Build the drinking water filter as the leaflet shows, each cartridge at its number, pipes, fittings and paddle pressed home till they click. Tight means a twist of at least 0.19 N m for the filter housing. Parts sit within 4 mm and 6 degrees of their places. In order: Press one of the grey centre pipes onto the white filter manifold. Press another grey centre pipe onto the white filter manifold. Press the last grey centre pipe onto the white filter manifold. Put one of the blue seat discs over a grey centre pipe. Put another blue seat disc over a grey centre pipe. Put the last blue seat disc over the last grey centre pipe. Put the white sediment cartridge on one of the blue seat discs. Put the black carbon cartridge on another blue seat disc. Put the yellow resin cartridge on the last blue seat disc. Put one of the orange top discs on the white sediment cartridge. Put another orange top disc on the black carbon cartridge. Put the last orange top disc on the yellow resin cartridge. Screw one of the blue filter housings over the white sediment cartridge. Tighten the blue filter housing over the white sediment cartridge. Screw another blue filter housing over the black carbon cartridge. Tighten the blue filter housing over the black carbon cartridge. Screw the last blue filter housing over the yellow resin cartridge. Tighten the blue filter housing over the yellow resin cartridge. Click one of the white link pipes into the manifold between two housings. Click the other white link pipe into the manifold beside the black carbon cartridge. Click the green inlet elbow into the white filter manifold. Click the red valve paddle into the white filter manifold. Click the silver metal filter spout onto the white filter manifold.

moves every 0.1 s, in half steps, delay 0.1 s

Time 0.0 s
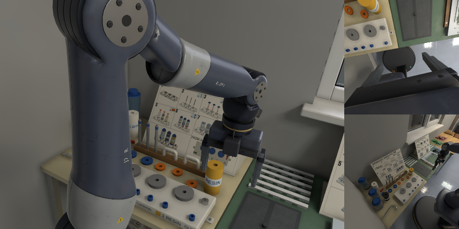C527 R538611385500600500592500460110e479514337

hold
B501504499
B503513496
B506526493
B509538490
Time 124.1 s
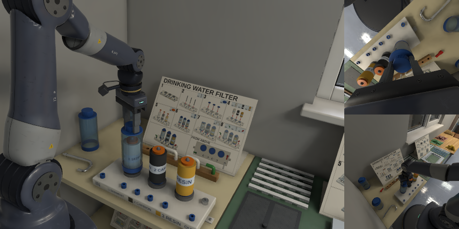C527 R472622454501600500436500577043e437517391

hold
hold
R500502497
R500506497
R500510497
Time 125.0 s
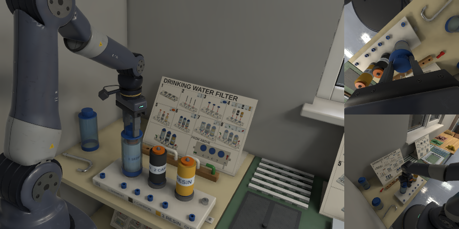C527 R472625454501600501436500577043e438518392

R501502498500508500500
R501502498500548500500
R500502500500592500500
R500502500500612500500
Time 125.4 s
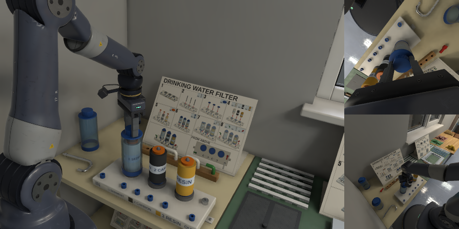C527 R471625454501600500466500594043e438518392

R500502500500616500500
R500502500500618500500
R502502501501616498500
R503502500501618498500
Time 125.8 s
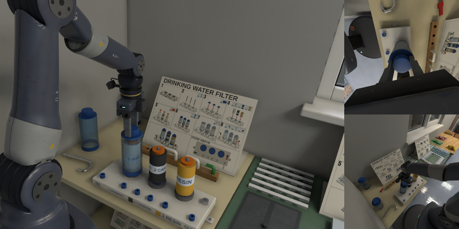C527 R471625454501600500550500587043e438518393

R503502500500618500500
R503502500498618499500
R503502500498618499500
R503502500498618499500
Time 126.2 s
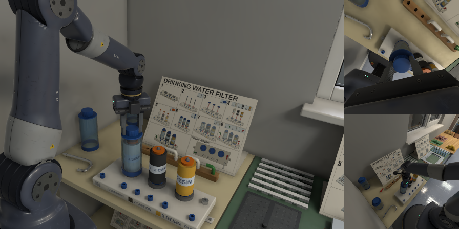C527 R472625454500600500598500518043e438518393

R504502498498618499500
R504502498498618499500
R502502497498616499500
R502502497498618499500
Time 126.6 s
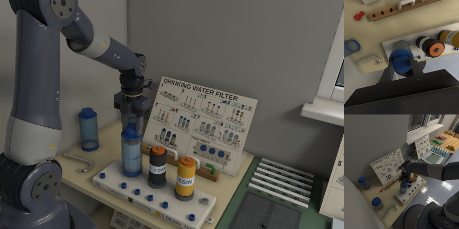C527 R472625454499600500577501436043e439518393

R502502497498618499500
R502502497498616499500
R502502497498616499500
R501502496498618499500
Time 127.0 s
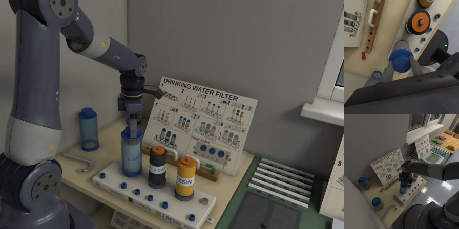C527 R472625454499600501500501400043e439518393

R501502496498618499500
R501502496498616499500
R500502497500616500500
R500502497500618500500
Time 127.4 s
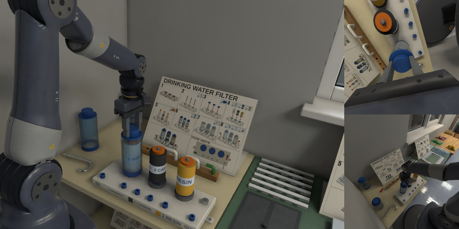C527 R472625454500600501423501436043e438518392

R500502497500618500500
R500502497500618500500
R500502497500610500500
R500502497500568500500
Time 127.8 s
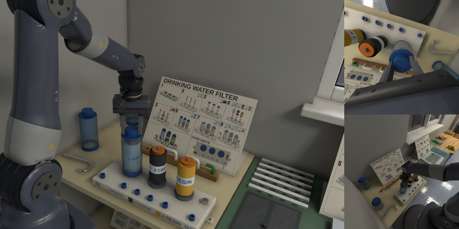C527 R472625453500600501400500507043e438518392

R501502498500524500500
hold
hold
R501498498
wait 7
R501500498500500500510
R501500498500500500509
hold
hold
hold
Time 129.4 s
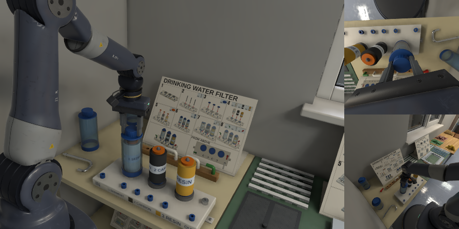C527 R472625453501600501404500526043e438518392

hold
hold
hold
R498498499500490500500
R498500499500446500500
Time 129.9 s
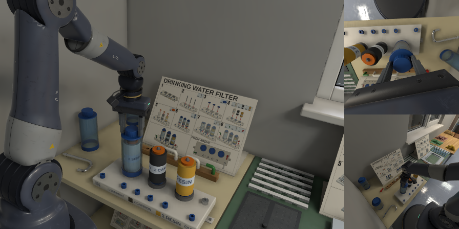C527 R472625453501600501404500526052e438518392

R501502498500404500500
R503500500499386502500
R502498501499380502500
R500496500500382500500
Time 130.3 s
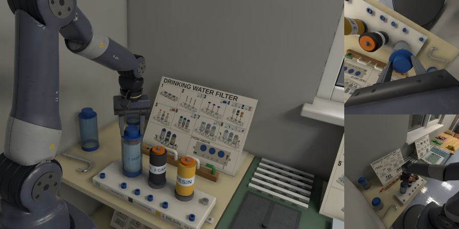C527 R472626454500600500410500457052e438518393

R500496500500382500500
R500498500500380500500
R502498501500380500500
R501498498500380500500
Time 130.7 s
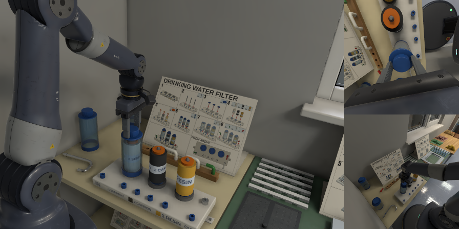C527 R472625454500600500467500406052e438518393

R501498498500380500500
R501498498500384500500
R500498500500382500500
R500500500500382500500
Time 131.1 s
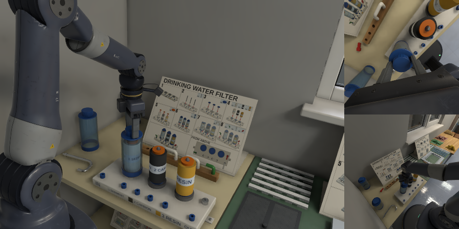C527 R472625454500600500562500421052e438518393

R501500498500380500500
R500500497500382500500
R500498497500382500500
R500498500500382500500
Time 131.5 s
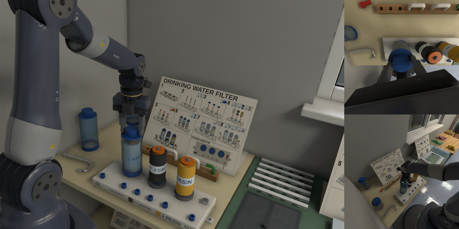C527 R472625454500600500600500500052e438518392

R500500500500382500500
R501500498499382502500
R501500498500382500500
R501500498500380500500
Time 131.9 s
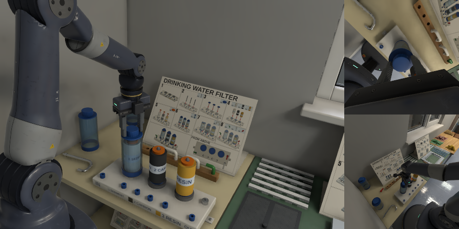C527 R472625454500600500572500570052e438518393

R498498499500380500500
R500498500500380500500
R501498498500380500500
R501500498500382500500
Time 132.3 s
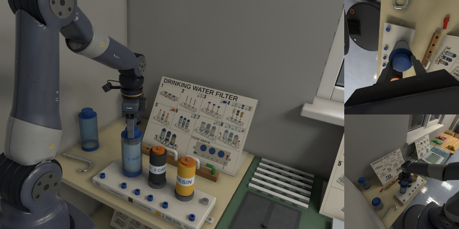C527 R472625454500600500479500598052e438518393

R501500498500392500460
R498500499500436500460
R498500499500478500460
R500498497500496500460
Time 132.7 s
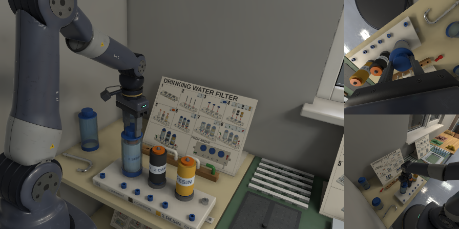C527 R472625454500600500426500567043e438518393

R500498497500512500490
R500500497500556500490
R500500497500598500490
R500500497500616500500
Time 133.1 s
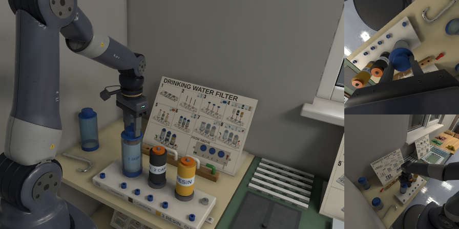C527 R472625454500600500439500579043e438518393

R500500497500620500500
R500500497500618500500
R498500499500618500500
R500500500501620498500
